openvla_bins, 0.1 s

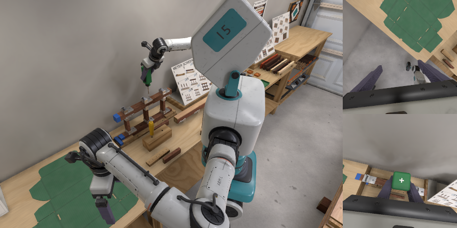R -153 -227 1261, -37 45 81, 66 -48 57, 42. L -180 270 670, 0 77 64, -2 -64 77, 128. Base. Camera 1020, -1 -77 -64

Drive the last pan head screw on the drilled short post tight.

130 121 125 128 128 128 63 128 128 128 128 128 128 255 128 128 128
